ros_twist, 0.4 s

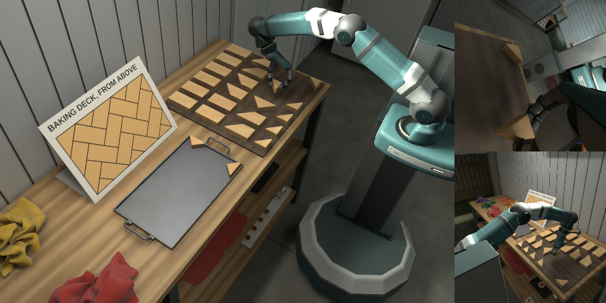R 11 -528 77, 33 6 -94, -33 94 -6, 23, tips 15 26 124, 21 67 125, 4 60 125. Base. Camera 1194 -78 1114, -57 -32 -76, -52 86 3

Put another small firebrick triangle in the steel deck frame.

twist: {linear: {x: 0.026, y: -0.009, z: 0.001}, angular: {x: -0.14, y: -0.15, z: 0.26}}
gripper: {position: 0.008}
thumb: {thumb_x: 0.000, thumb_y: 0.000, thumb_z: 0.000}
index: {index_x: 0.000, index_y: 0.000, index_z: 0.000}
middle: {middle_x: 0.000, middle_y: 0.000, middle_z: 0.000}
cmd_vel: {linear: {x: 0.000, y: 0.000}, angular: {z: 0.000}}
